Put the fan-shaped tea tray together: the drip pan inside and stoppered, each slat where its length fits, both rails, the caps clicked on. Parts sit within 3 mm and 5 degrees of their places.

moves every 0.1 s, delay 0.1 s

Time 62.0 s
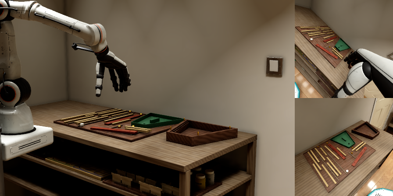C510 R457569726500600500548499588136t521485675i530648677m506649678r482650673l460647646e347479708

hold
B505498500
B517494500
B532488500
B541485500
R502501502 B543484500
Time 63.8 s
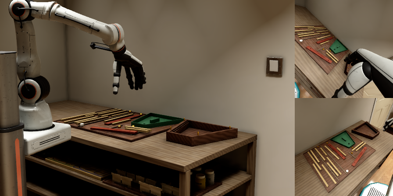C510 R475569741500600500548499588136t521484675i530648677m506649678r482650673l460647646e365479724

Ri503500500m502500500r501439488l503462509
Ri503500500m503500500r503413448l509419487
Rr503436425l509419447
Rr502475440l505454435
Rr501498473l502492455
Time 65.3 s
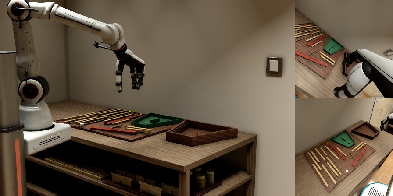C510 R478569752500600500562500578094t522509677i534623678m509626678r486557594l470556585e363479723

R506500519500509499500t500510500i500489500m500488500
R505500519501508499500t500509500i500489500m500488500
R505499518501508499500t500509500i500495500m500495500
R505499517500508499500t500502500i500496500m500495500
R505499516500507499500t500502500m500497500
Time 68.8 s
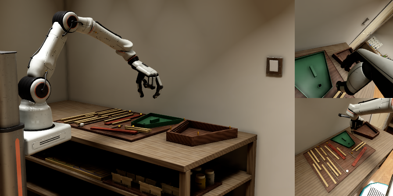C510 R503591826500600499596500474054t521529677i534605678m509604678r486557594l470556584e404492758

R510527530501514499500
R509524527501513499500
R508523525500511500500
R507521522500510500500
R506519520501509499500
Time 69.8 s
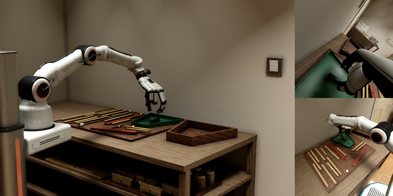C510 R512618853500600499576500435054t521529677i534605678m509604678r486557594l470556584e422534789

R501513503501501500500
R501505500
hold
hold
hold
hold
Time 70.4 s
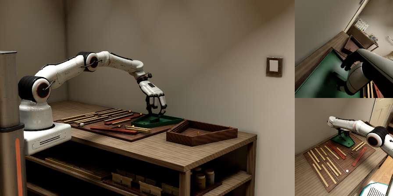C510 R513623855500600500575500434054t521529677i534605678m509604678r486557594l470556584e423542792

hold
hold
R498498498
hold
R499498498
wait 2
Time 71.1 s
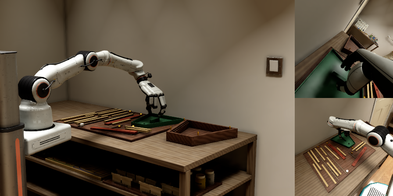C510 R513623855500600500575500434054t521529677i534605678m509604678r486557594l470556584e423541791

R499502499t500502500i500498500m500498500
R499506500t500508500i500492500m500493500
R499514500t500507500
R499519500t500510498i500496499m500496499r500500499l500500499
R499517499t499500500i500498500m500498500r500500501l500500501
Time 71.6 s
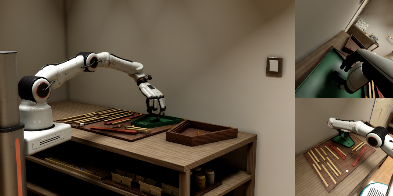C510 R513628855500600500575500434041t522536677i534597678m509598678r486557594l470556584e423543792

R499509499t500502500i500496500m500496500r500500501
Rl500500501
Rt500501500i500499500m500499500r500500499
Rt501516496i499493498m500493497r500500497l501500497
Rt500501500i500499500m500499500r500500499l501500500
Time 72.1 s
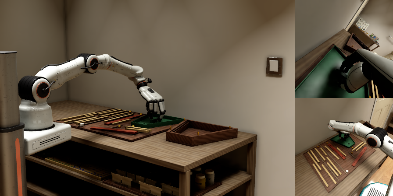C510 R513631855500600500575500434034t521538676i533594678m508594678r486557594l469556585e424545792

Rt500504499i500497499m500497499r500500499l501500499
Rt501512497i499493498m500494498r500501497l500501497
Rt500500501i500500501m500500501r500500501l500500501
Rt499492502i501505501m500504502
Rt499488503i501506502l500500502
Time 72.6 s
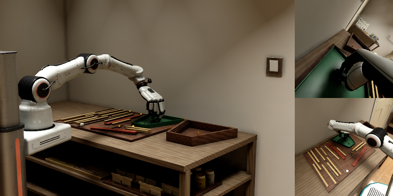C510 R512631855500600500575500434019t522549675i533588677m509589677r486557592l470556583e424545792

Rt500501501i500497500m500497500l500500501
Ri500496500m500496500
Rt500506500i500495500m500496500
Rt500505500i500496500m500496500
Rt500504500i500496500m500496500
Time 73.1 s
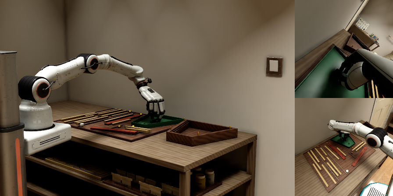C510 R513631855500600500575500434020t521547677i534587678m509588678r486557594l470556585e424545792

Rt500504500i500495500m500496500
Rt500504500i500501500m500496500
Rt500504500i500501500m500496500
Rt500504498i500497499m500499499l501500499
Rt501515495i499491498m500494497r500500497l501500497
Rt502525490i498486496m500488494r500500496l501500496
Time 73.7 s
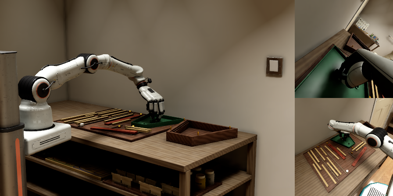C510 R513631855500600500575500434011t522551677i534584678m509584678r486557594l470556585e424545792

Rt503529489i497485495m499486494r500500496
Rr500500496l501501496
Rt503529489m499487494r500500496
Rr500500496l501501497
Rr500501496l500501497
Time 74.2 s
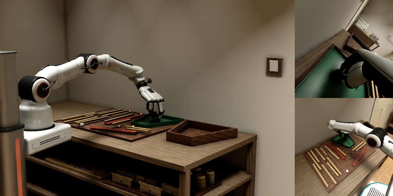C510 R513631855500600500575500434008t521553676i533582678m508582677r486557587l470557579e424545792

hold
R499497499r499501496l500501497
R499493499
R500486498r499501497l500501497
R502477496
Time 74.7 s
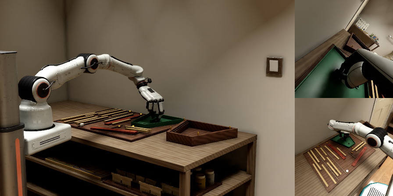C510 R512631855500600500575500434008t522553676i533582678m509582677r486558583l470558575e424544792

R507471489r500502498l500501498
R514469480
R521471470
R526475463r499502499
R530481459
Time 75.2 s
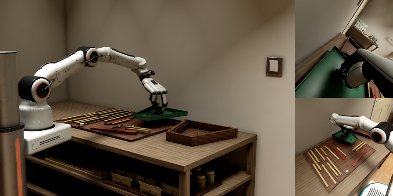C510 R518617847500600500575500434008t522553676i533582678m509582677r486560580l469559572e425534787

R532488457
R532495457
R531498457
R531498457
R530498457
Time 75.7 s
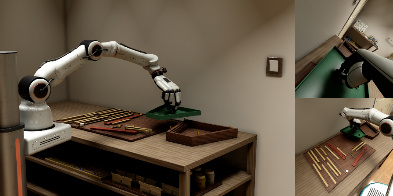C510 R536612824499600500575501434008t522553676i533582678m509582677r485561579l469559572e432526775

R530497458
R531497458
R531498458
R531499457
R529498459
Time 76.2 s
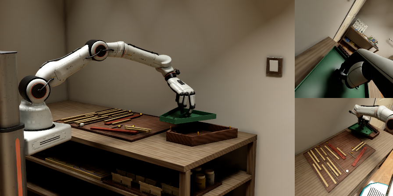C510 R551612803499600500575501434008t522553676i533582678m509582677r485561579l469559572e439526765

R526499463
R521502470
R514508481
R506511490
R501509497
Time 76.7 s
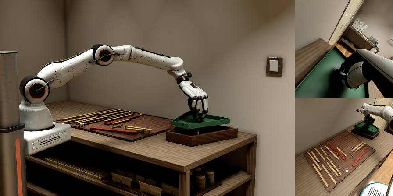C510 R566615783499600500575501434008t522553676i533582678m509582677r485561579l469559572e446532758

R499505499
hold
hold
hold
hold
hold
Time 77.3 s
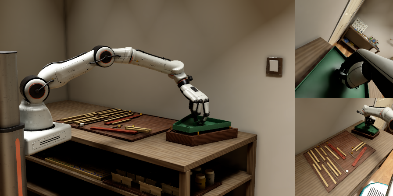C510 R567618782500600500575500434008t522553676i533582678m509582677r485561579l469559572e447533758

hold
hold
R498498501
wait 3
R498498500
R498500500
R497502501499499499500
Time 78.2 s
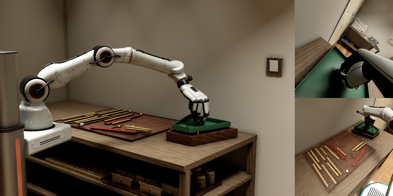C510 R567618783500600500575500434008t522553676i533582678m509582677r485561579l469559572e447533758

R497503501
R497502502499500499500
R498502501499500499500
R497503501
R498503500500500499500
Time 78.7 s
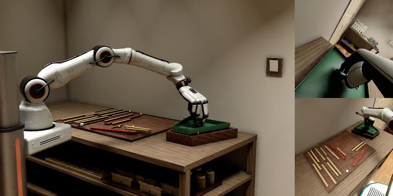C510 R566621784502600498575498434008t522553676i533582678m509582677r485561579l469559572e446533759

R499503500
R499503499
R499503499
R498503499
R498503500
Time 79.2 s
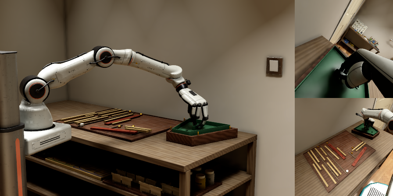C510 R566624784502600498575497434008t522553676i533582678m509582677r485561579l469559572e446533759

R499503500
R499503500
R499503499
R498503499
R498503499
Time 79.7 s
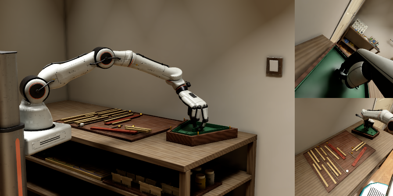C510 R566626784502600498575497434008t522553676i533582678m509582677r485561579l469559572e447535759

R499503500t504528489i498485494
R499503500
R499503500
R499502499
R499503499
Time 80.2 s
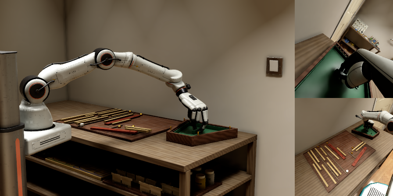C510 R566629784502600498575497434008t522553676i534582678m509582677r485561579l469559572e447536759

R498503499
R498503500
R499503500
R499502500
hold
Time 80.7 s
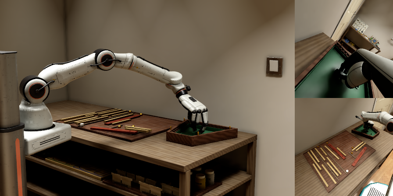C510 R566631784502600498575497434008t522553676i534582678m509582677r485561579l469559572e448537760

R499498500
hold
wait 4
R498493499
R498488499
R499484499
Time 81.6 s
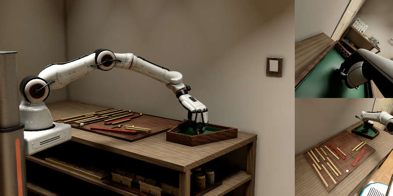C510 R566631784502600498575497434008t522553676i534582678m509582677r485561579l469559572e448537760

R499484500
R499485500
R499486500
R499486500
R499485500
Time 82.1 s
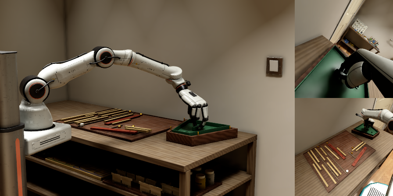C510 R566624784502600498575497434008t522553676i534582678m509582677r485561579l469559572e446534759

R499485499
R499485499
R498485499
R498487500
R499491500
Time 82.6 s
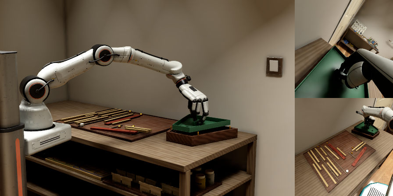C510 R566617783502600498575497434008t522553676i534582678m509582677r485561579l469559572e445531759

hold
hold
hold
hold
R498502499
R498507499500501500500
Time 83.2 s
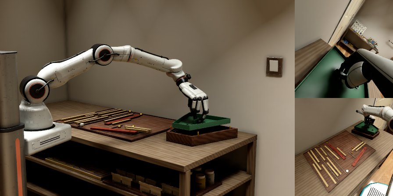C510 R567615784502600498575497434008t522553676i534582678m509582677r485561579l469559572e445531758

R499508498500501501500
R499506499
R499504499
R498502500
hold
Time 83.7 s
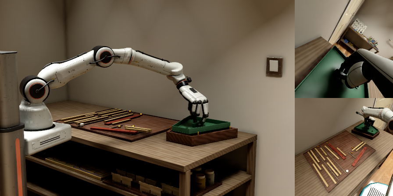C510 R566620783501600498575498434008t522553676i534582678m509582677r485561579l469559572e446533759

hold
R499497499
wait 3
R499499500
R499501499
R499503499
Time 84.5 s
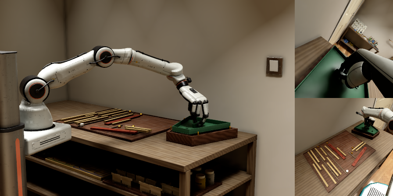C510 R566620783501600498575498434008t522553676i534582678m509582677r485561579l469559572e446533759

R498503499
R498503500
R498502500
R499503499
R499503499
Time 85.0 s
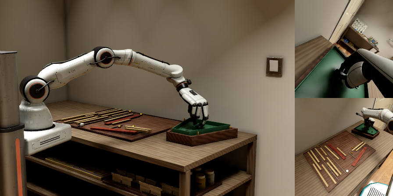C510 R566623783501600498575498434008t522553676i534582678m509582677r485561579l469559572e447534759

R499503499
R498503500
R498503500t505527489i496484494
R499503500
R499503500
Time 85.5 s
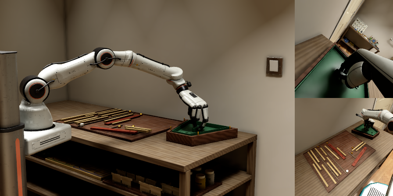C510 R566626783501600498575498434008t522553676i534582678m509582677r485561579l469559572e447535759

R499503499
R498502499
R498502500
R499503500
R499503500
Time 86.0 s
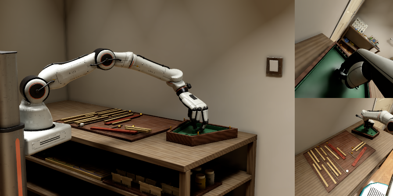C510 R566628783501600498575498434008t522553676i533582678m509582677r485561579l469559572e447536759

R498503499
R498503499
R499503500
R499503500
R499502500
